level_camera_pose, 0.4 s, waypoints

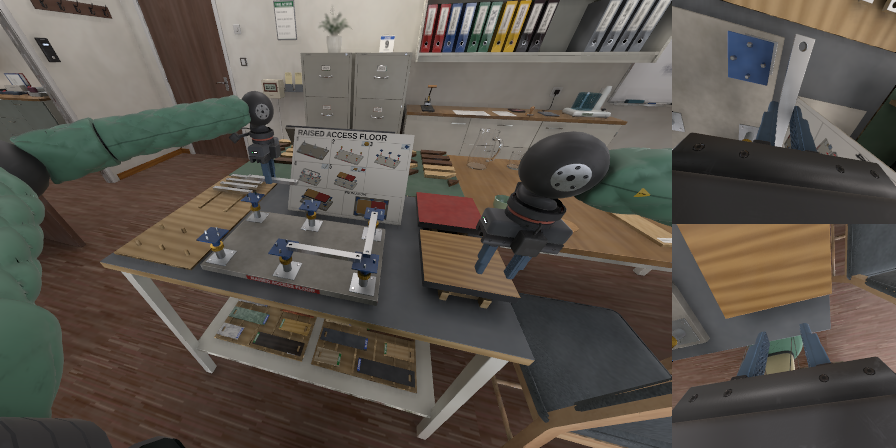R 307 329 295, 0 100 0, 97 0 -24, 42. L -219 325 690, 0 100 0, 23 0 97, 17. Base. Camera 452, 0 60 80, 100 0 0
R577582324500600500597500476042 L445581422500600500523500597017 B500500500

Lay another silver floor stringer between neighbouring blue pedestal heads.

L483581404500600500523500597007
